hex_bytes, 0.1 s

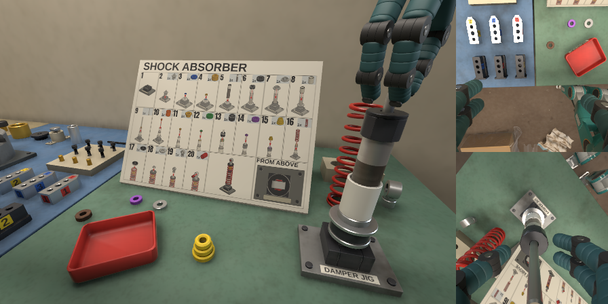R 172 26 220, 0 100 0, -81 1 -58, 46, tips 0 -32 145, 12 31 146, -12 31 147. L -341 -14 279, 0 100 0, 95 0 -32, 109, tips 0 64 146, 12 -62 147, -12 -62 147. Base. Head 22 25. Camera 276, 0 42 91, 100 0 0

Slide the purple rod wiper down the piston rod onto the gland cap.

7F97FB6F1800800800A1280080080080080080080080080086C8878D78038007544288007EA80B80082F80B80082F80B800800800800800
